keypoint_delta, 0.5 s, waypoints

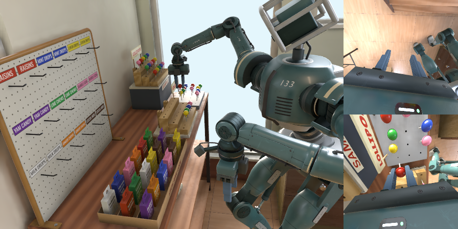R 0 551 1485, 1 100 0, 97 -1 -23, 24. L 121 562 625, 0 100 0, 42 0 91, 53. Base. Camera 686, -4 44 90, 100 9 0

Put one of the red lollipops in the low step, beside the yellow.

R500440314512500491503497494 L500500500 B500500500
